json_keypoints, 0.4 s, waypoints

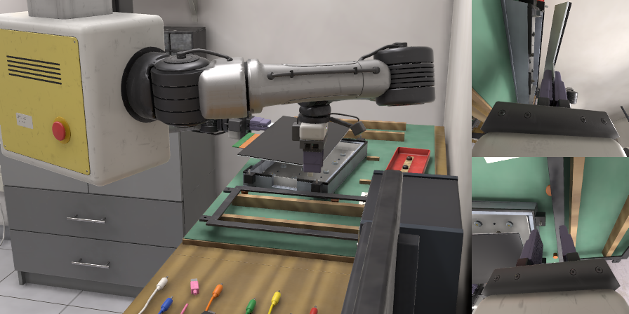R 456 -227 108, 0 0 -100, -90 -44 0, 31. L 694 87 98, 29 -96 -3, -1 -4 100, 2. Base. Camera -736 -980 586, 73 60 -31, 63 -78 -2
{"right": {"points": [455.8, -226.9, 228.2, 479.2, -215.5, 108.2, 433.0, -238.0, 108.1]}, "left": {"points": [659.8, 201.9, 101.6, 694.1, 86.6, 108.3, 694.4, 87.5, 86.7]}, "base": [0.0, 0.0, 0.000]}

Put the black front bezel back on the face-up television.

{"right": {"points": [456.7, -226.2, 228.4, 480.0, -214.8, 108.4, 433.8, -237.4, 108.3]}, "left": {"points": [659.9, 202.8, 101.1, 694.2, 87.7, 109.3, 694.5, 88.1, 89.3]}, "base": [0.0, -1.3, -0.049]}
